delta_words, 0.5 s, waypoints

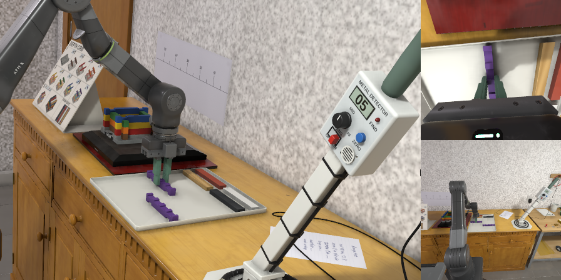R -79 537 1453, 0 100 0, 86 0 50, 15. Base. Camera 559, 3 27 96, 99 -10 0

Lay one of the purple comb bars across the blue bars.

R left 4 up 69 away 13 tipaway 0 close 7 B501501500
